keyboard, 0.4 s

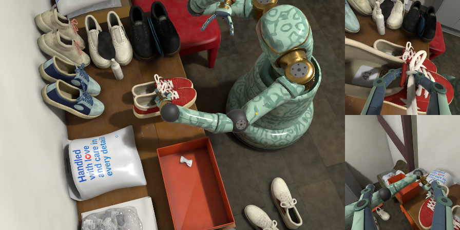R 106 819 668, -31 14 -94, -94 10 33, 83, tips 0 -50 96, 0 49 97. L -103 1082 567, -25 64 72, 89 -14 44, 8, tips 0 17 95, 0 -2 95. Camera 1250, -5 91 41, 100 5 0

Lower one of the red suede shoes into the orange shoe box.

L> d1 r26 s40 i1 q12 j1 x8 index 0 1 1
